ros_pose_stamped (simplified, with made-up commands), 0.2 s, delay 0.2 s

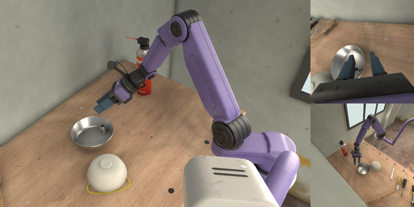R 572 93 89, 54 55 -64, 55 -80 -23, 40. Camera -9 628 797, 41 -62 -67, -82 -57 4
pose: {position: {x: 0.5715, y: 0.0932, z: 0.0888}, orientation: {x: -0.877, y: -0.221, z: -0.364, w: 0.222}}
gripper: {position: 0.0400}

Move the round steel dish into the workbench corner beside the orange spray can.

pose: {position: {x: 0.5726, y: 0.0973, z: 0.0775}, orientation: {x: -0.876, y: -0.252, z: -0.341, w: 0.229}}
